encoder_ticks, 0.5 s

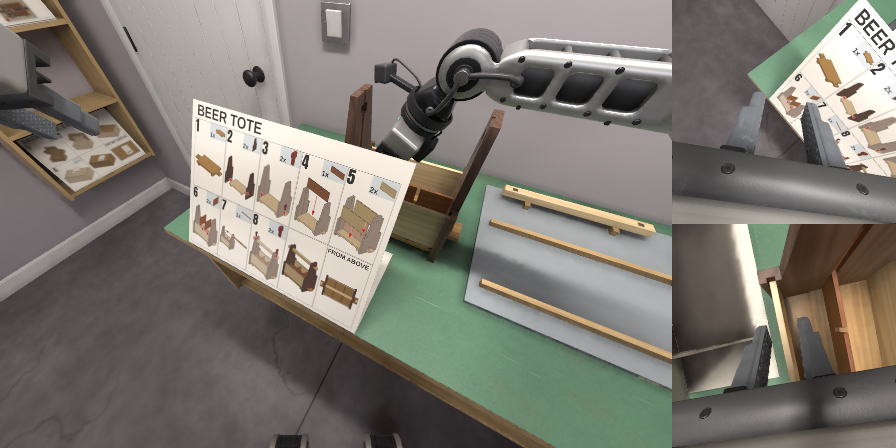R joints 96 40 -94 101 -87 61 0, 501 -73 176, 25 40 -88, 87 -48 3, 26. L joints 119 80 -85 134 -98 94 62, 391 312 317, 61 11 -78, 18 -98 0, 36. Torso joints 465. Base. Head 0 49. Camera 118 0 456, 66 0 -75, 0 -100 0
3145,2500,975,3195,1060,2741,2045,26,3398,2955,1084,3573,939,3113,2757,36,465,0,0,2048,2048,2603

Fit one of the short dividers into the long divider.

3250,2663,1018,3347,1065,2847,2007,26,3398,2955,1084,3574,939,3113,2757,36,465,0,0,2048,2048,2603
